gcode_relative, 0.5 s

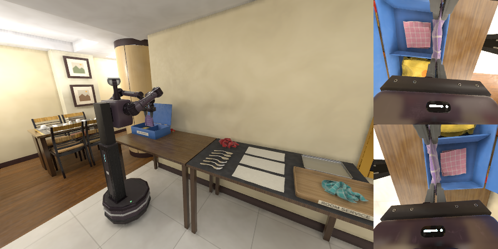R 456 -47 287, 0 12 -99, 100 0 0, 5. L 456 59 287, 0 -13 -99, -100 0 0, 3. Base. Camera -776 -1412 656, 80 54 -26, 55 -83 -3

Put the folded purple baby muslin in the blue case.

T1 G91 G1 X-2.4 Y-7.5 Z-91.3 A0.0 B0.0 C0.0 S6.2
T2 G91 G1 X-1.1 Y-7.3 Z-90.8 A0.0 B0.0 C0.0 S0.0
